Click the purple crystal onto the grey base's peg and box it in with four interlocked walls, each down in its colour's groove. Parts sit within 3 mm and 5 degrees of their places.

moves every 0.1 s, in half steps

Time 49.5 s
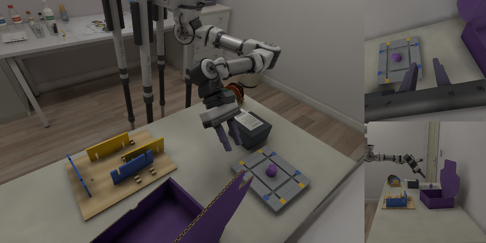C542 R538611347540572443418500442032e585580440

R388496502500498500500e449452427
R388498502498496499500
R386498502e431428429
R386500502500498500500e423420432
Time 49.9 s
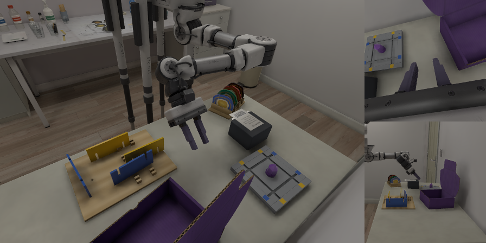C542 R514611348542571443419500441032e572570424

R388498502500498500500e415428438
R387502504500498500500e408462439
R388500502e403464446
R387500504500498500500e396454454
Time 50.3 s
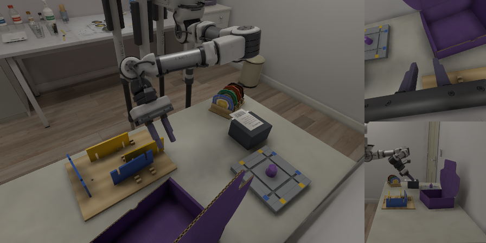C542 R490611348543571444420500439032e553558411

R387498504498498499500e391458461
R387498504498498499500e391482465
R388500502500498500500e393488472
R388500502499498502500e390486480
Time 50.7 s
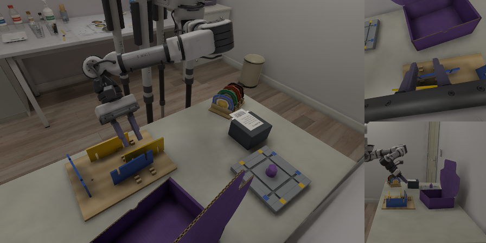C542 R469611349545570444422500438032e529552403

R387500504e390494486
R387502504500498500500
R390504503
R389504505498498499500e384502507
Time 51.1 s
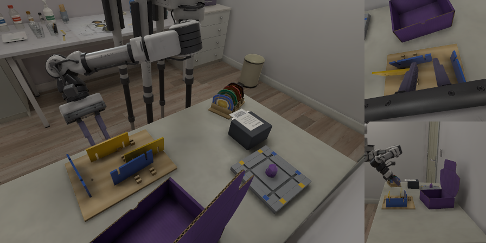C542 R442611350546570445423500436032e505553401

R387506504498498499500e380502517
R392508504e388518520
R405516503500498500500e402530523
R426520502
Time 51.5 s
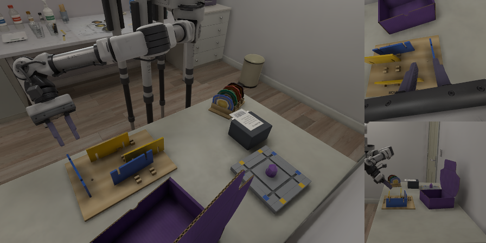C542 R420614351548569446424501435032e481556405

R450524502
R472520500
hold
hold
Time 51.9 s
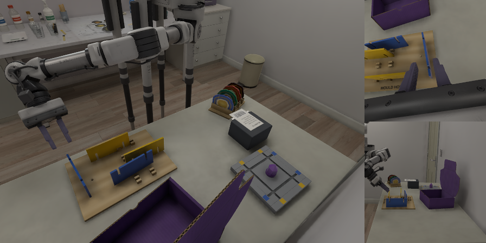C542 R415617351547569445424500435032e473560408

hold
R512518485498500499491
R524538471
R532550461
